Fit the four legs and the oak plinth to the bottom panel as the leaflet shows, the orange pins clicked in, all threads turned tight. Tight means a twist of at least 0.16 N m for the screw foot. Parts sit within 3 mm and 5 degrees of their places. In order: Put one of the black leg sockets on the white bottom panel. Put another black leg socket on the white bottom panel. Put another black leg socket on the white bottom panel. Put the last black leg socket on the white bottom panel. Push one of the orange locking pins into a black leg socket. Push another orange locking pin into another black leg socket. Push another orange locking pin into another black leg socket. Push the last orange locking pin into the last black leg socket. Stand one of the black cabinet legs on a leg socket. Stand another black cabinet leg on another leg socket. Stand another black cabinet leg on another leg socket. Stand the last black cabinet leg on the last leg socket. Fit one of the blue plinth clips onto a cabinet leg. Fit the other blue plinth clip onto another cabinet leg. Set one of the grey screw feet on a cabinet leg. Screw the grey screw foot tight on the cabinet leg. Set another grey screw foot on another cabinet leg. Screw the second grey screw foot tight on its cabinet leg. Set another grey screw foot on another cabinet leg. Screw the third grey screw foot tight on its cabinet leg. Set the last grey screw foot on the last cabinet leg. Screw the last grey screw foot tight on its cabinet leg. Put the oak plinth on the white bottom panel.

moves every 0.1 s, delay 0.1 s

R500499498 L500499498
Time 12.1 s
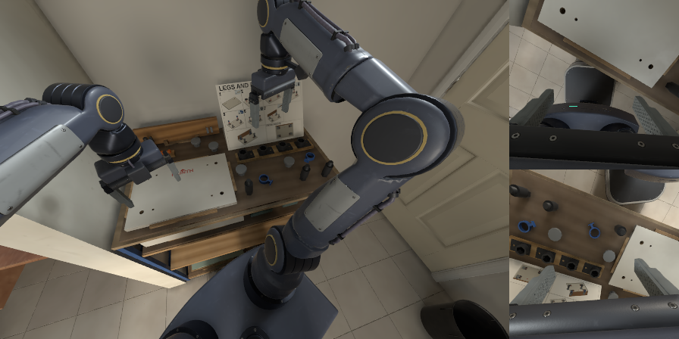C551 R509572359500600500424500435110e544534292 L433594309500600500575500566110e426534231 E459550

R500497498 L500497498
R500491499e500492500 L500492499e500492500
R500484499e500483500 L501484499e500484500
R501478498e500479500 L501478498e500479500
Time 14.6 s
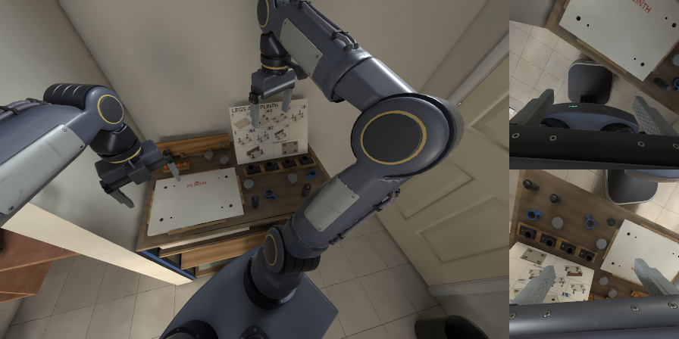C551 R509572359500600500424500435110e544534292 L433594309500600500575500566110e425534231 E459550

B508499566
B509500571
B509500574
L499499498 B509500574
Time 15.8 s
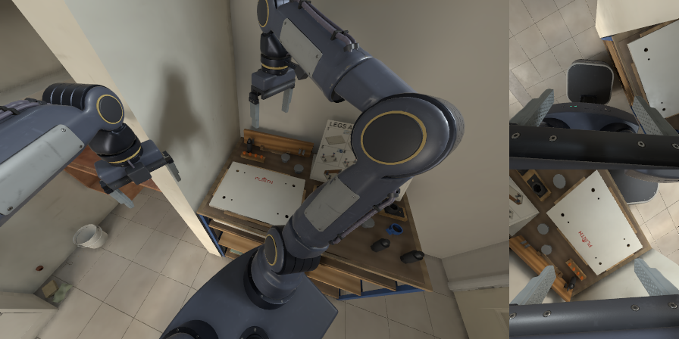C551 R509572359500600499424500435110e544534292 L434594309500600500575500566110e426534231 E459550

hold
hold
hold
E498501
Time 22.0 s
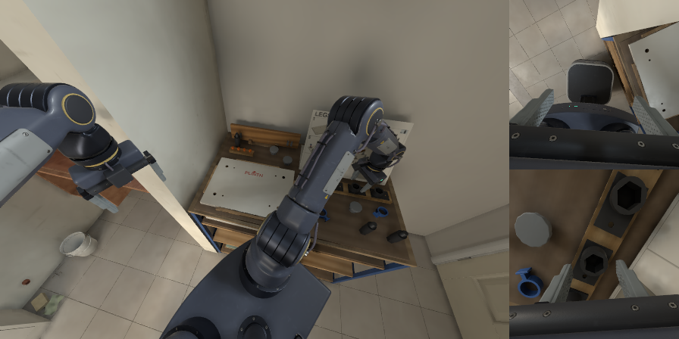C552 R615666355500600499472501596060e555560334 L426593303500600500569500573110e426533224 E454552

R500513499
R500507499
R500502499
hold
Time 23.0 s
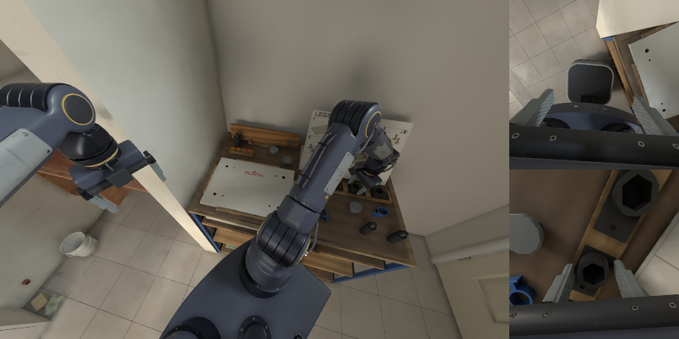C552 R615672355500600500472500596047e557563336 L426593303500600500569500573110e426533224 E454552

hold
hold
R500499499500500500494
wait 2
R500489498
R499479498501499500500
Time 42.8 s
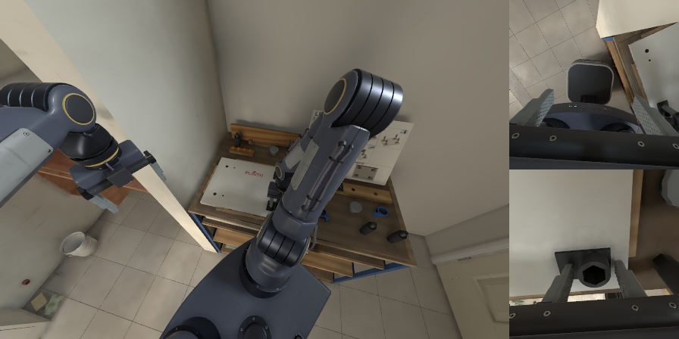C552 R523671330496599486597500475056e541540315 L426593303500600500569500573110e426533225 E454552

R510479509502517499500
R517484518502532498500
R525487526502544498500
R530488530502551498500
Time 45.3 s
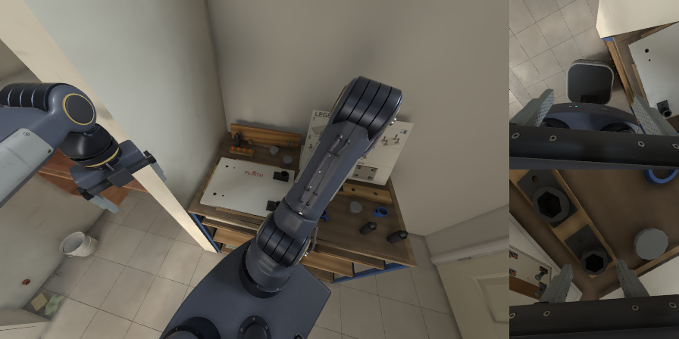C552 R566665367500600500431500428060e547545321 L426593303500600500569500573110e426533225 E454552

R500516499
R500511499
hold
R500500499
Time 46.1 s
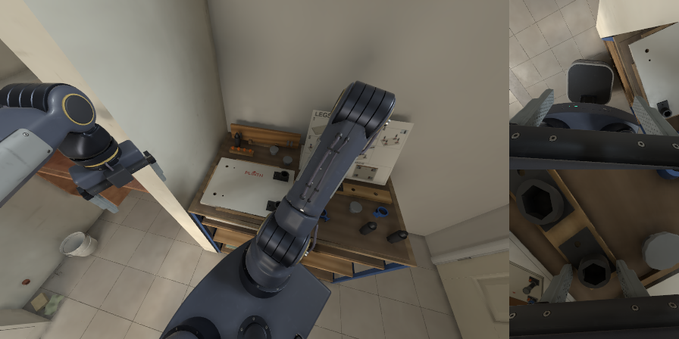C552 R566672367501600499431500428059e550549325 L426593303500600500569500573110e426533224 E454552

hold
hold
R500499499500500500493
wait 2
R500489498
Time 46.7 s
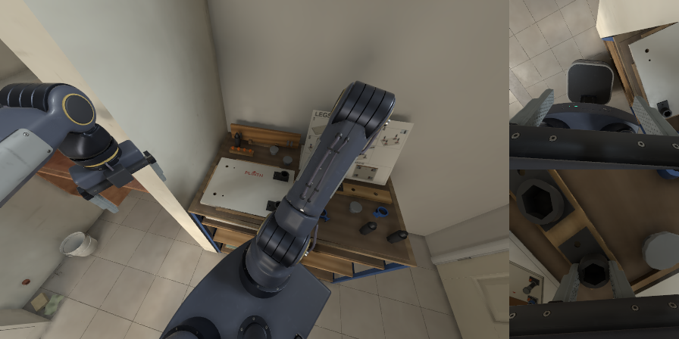C552 R566672367501600499431500428038e550549325 L426593303500600500569500573110e426533224 E454552

R498478499
R489475500
R478479502
R464485506
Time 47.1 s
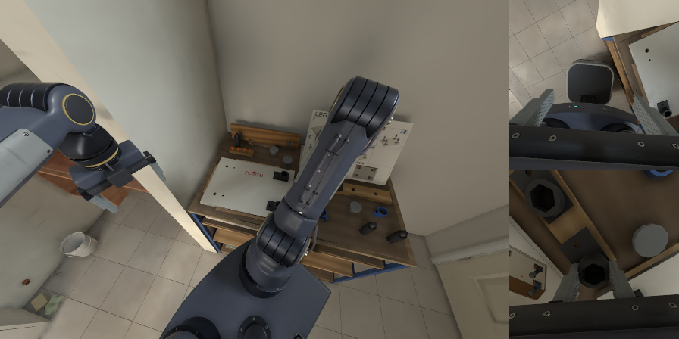C552 R561663368501600500431500428038e545544320 L426593303500600500569500573110e426533225 E454552

R451490508
R444492509
R444493507
R443493505
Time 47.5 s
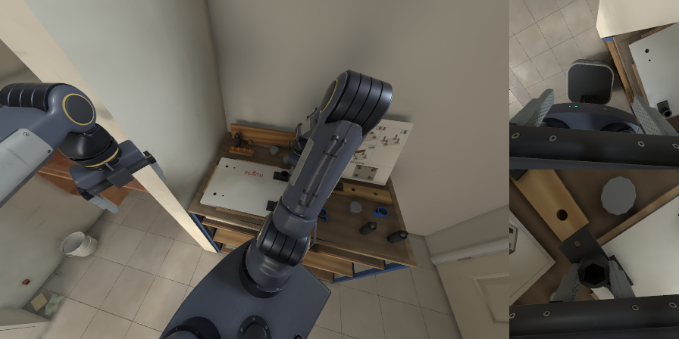C552 R542660371501600499431500428038e541542320 L426593303500600500569500573110e426533224 E454552

R443495502
R444498499
R444500495
R444502490
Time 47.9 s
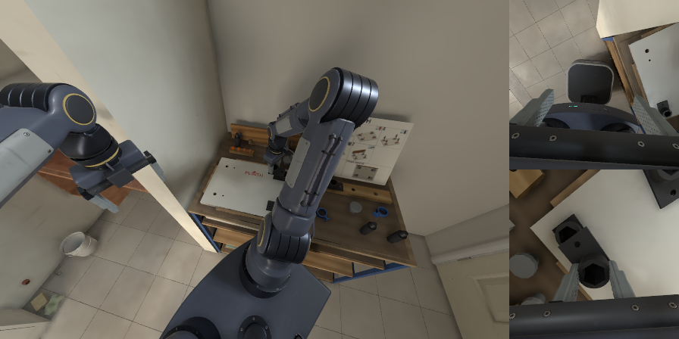C552 R517659372501600499431500428038e537542322 L426593303500600500569500573110e426533225 E454552

R445503487
R445505486e487507516
R446506484
R445507483
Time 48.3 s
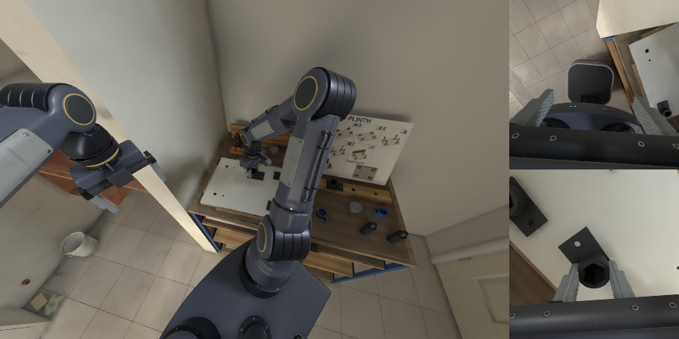C552 R493661367501600499431500427038e531544328 L426593303500600500569500573110e426533224 E454552

R445506483
R447506484
R450506484
R461505487
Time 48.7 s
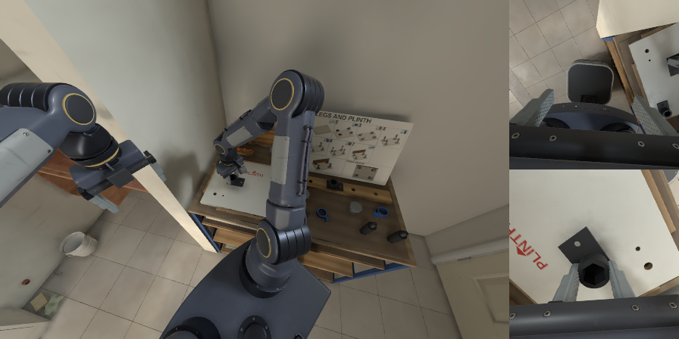C552 R469664360501600499431500428038e519548336 L426593303500600500569500573110e426533224 E454552

R474502491
R486501495
hold
hold
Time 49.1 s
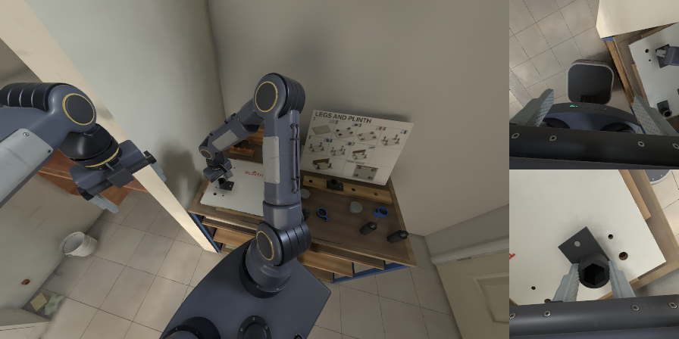C552 R460665357501600499431500428038e511551339 L426593303500600500569500573110e426533224 E454552

hold
R494499492
R487499485
R484499481500501500500
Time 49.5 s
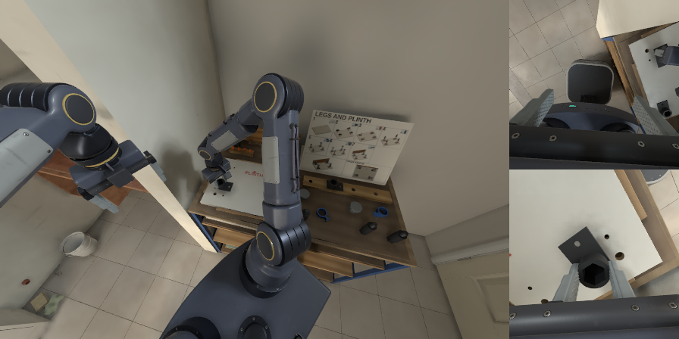C552 R458665355501600499431500428038e510551339 L426593303500600500569500573110e426533224 E454552

R484499481
R487503485
R493507491
R498509497
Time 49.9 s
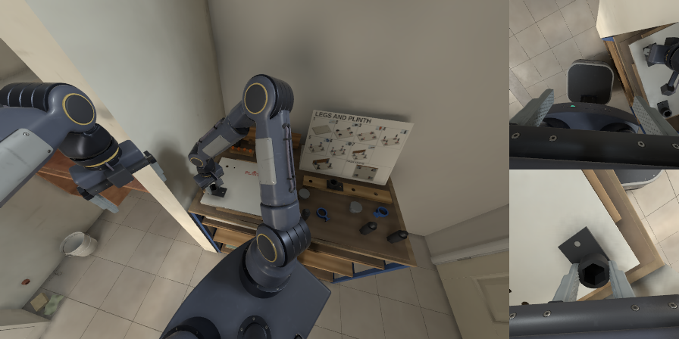C552 R452667349501600499430500428038e505551338 L426593303500600500569500573110e426533224 E454552

R500509498
R500509499
R501508499
R500505499
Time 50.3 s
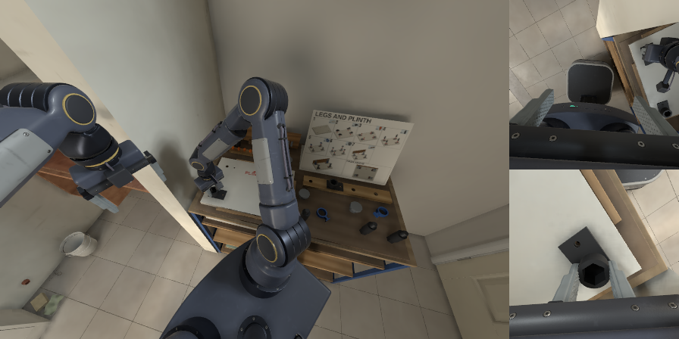C552 R451671349501600499430500428038e502553340 L426593303500600500569500573110e426533224 E454552

hold
hold
R501500499
R501500499500500500518
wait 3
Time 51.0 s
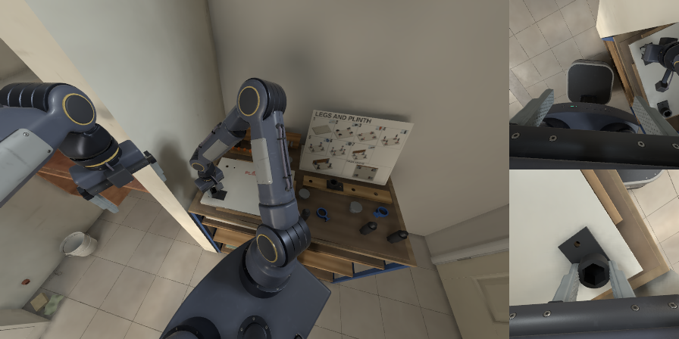C552 R451672349501600500430500428038e501554340 L426593303500600500569500573110e426533224 E454552

hold
hold
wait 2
R501489499
R504479499500500500504e515492495
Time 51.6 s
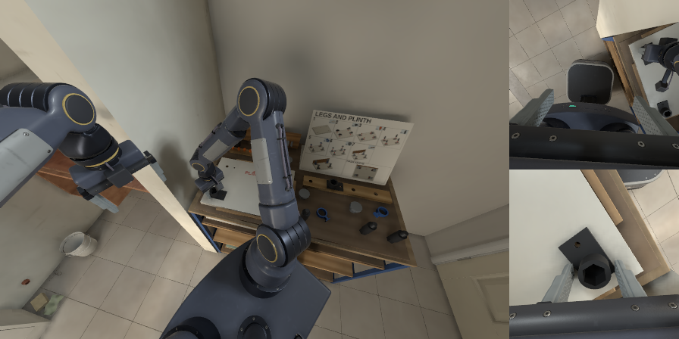C552 R451672349501600499430500428056e501554340 L426593303500600500569500573110e426533224 E454552

R517479500
R532485502
R545490503
R554493503
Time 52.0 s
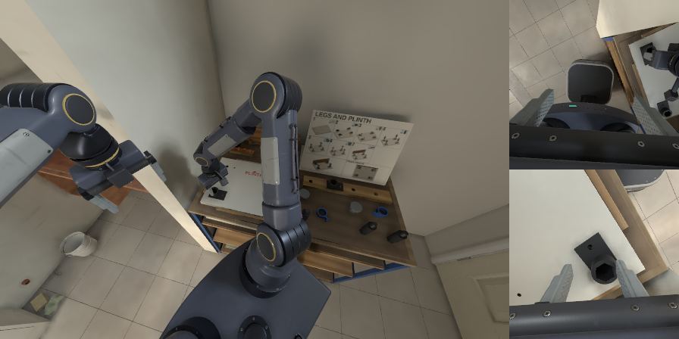C552 R459664349501600499430500428060e511549336 L426593303500600500569500573110e426533224 E454552

R557495503
R558494504
R559494504
R559494504500499500500
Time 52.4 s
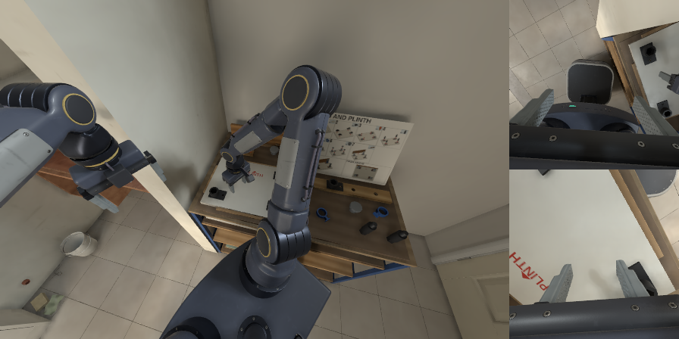C552 R483662351500600499430500428060e526543327 L426593303500600500569500573110e426533224 E454552

R558495503
R558495503
R558494503
R557494504
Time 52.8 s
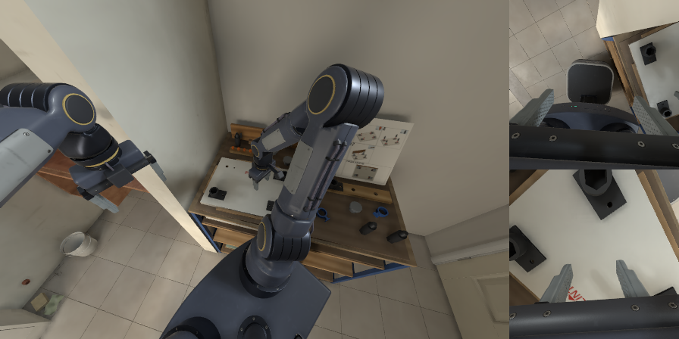C552 R508660353500600499431499428060e535538315 L426593303500600500569500573110e426533225 E454552

R557495505
R558495504
R557495504
R558495504
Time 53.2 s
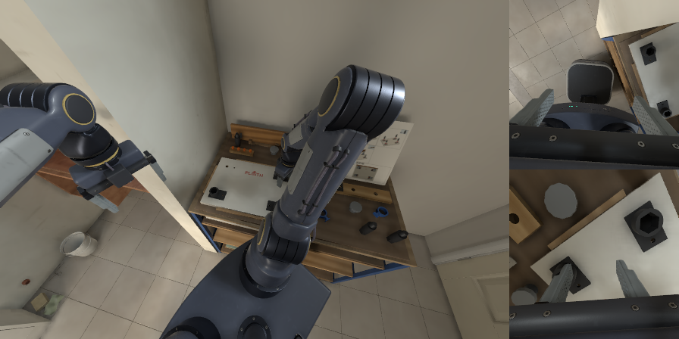C552 R533658356500600499431499428060e536536309 L426593303500600500569500573110e426533225 E454552

R557495504
R558495504
R557495503
R558495504
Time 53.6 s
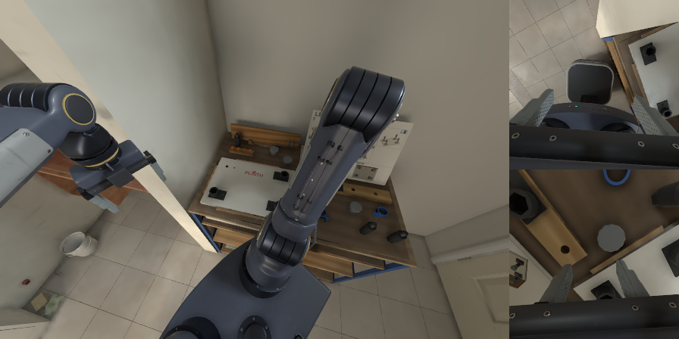C552 R558656358500600499431499428060e538538311 L426593303500600500569500573110e426533225 E454552

R556495504
R553495503
R541496502
R529497501
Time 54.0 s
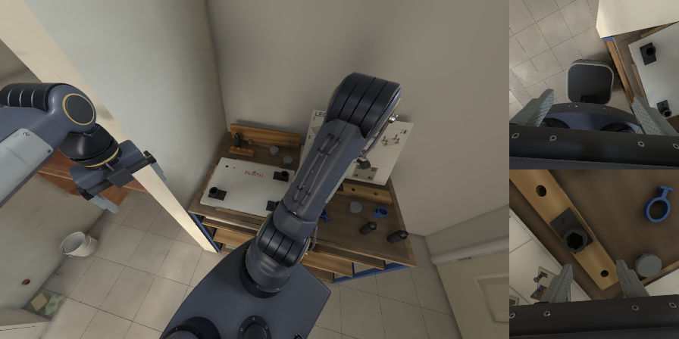C552 R583654360500600499431499428060e544542317 L426593303500600500569500573110e426533225 E454552

R514499500
R504499499501500500500
hold
hold
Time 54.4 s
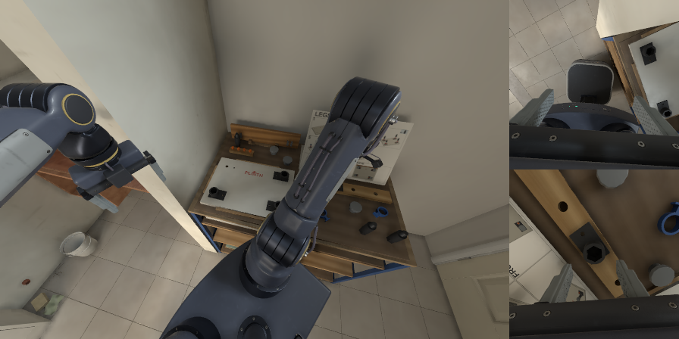C552 R591653361500600500431499428060e547545320 L426593303500600500569500573110e426533224 E454552

hold
hold
R499499499
hold
hold
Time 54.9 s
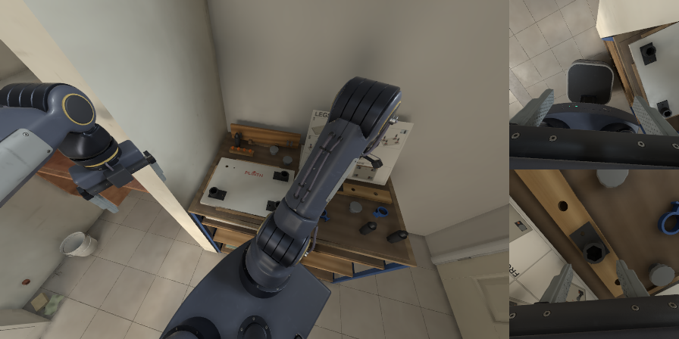C552 R590653361500600500431500428060e547544319 L426593303500600500569500573110e426533224 E454552

hold
R500508499
R500518499
R500524499
R500526498500500499500e511511509
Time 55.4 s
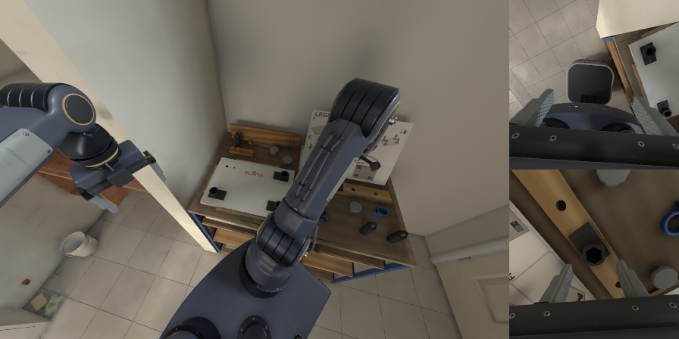C552 R590657361500600500431500428060e548546321 L426593303500600500569500573110e426533225 E454552

R500523498
R500519498
R499517499
R499514500
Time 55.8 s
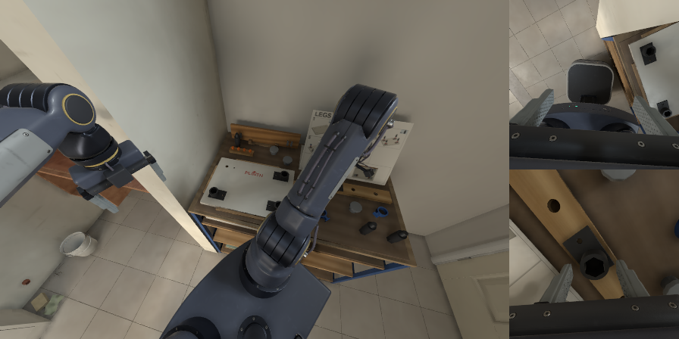C552 R590668361500600499431500428060e552551325 L426593303500600500569500573110e426533224 E454552

R500508499
hold
hold
R499498499500500500474
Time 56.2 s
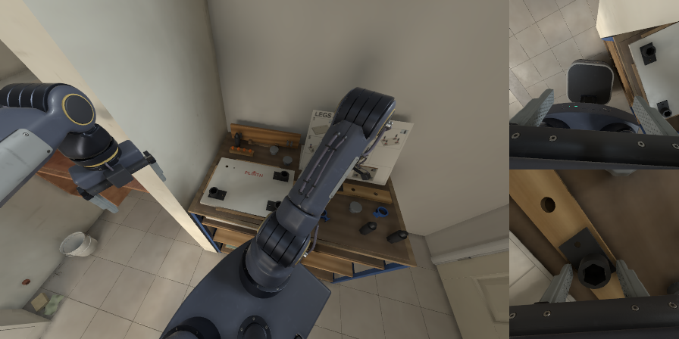C552 R590672361501600500431500428060e553553327 L426593303500600500569500573110e426533224 E454552

hold
R500499499
hold
hold
